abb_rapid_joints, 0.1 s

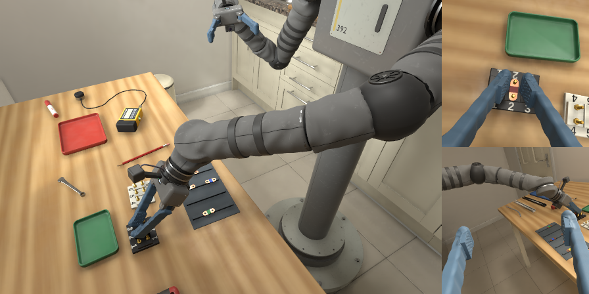R joints -9 25 39 136 -96 100 -64, 347 -240 305, 39 92 -7, 91 -40 -13, 124. L joints 83 15 -111 63 -141 51 57, 782 90 36, 64 -3 -77, -5 -100 0, 14. Camera 770 498 580, -34 -68 -65, -88 47 -2
T_ROB_R: MoveAbsJ [-9.0,24.9,39.2,135.7,-95.6,100.2,-64.5], vmax, fine, tool0;
T_ROB_R: g_MoveTo 124.0;
T_ROB_L: MoveAbsJ [82.8,14.9,-111.3,63.2,-141.0,51.5,57.2], vmax, fine, tool0;
T_ROB_L: g_MoveTo 14.3;

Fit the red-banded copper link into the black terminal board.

T_ROB_L: MoveAbsJ [83.8,15.3,-111.2,64.3,-140.6,52.3,56.8], vmax, fine, tool0;
